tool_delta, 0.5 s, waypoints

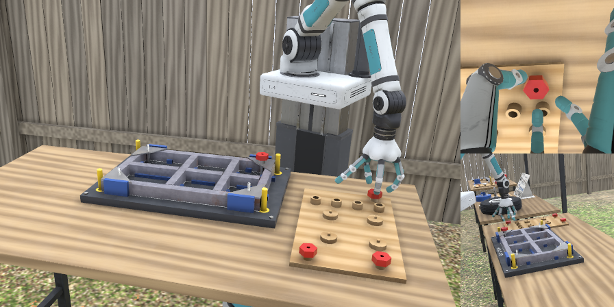R 447 558 1232, 0 100 0, 33 0 -94, 56, tips 0 -36 146, 113 -36 129, 21 29 146, -21 30 147, -112 -36 130. Base. Camera 597, 1 35 94, 100 -2 0

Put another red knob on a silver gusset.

R498499510500500506488t500507500i501500500m496495500r504494500l499500498 B500500500
